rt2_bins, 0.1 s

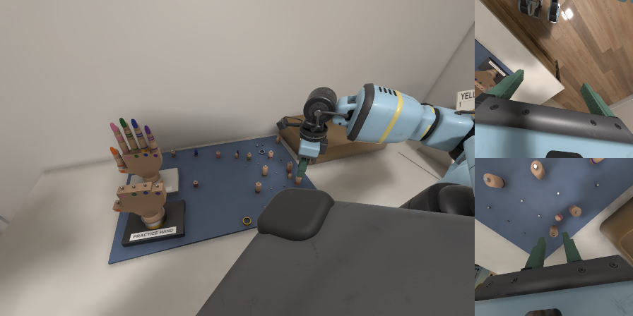R 285 -533 76, 0 0 -100, 32 -95 0, 33. L 322 174 366, 0 0 -100, 0 100 0, 110. Base. Head -52 40. Camera 177 -67 486, 47 -61 -64, -79 -61 0

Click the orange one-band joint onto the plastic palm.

0 128 128 123 128 128 128 179 128 128 128 128 128 128 0 128 128 128 128 128
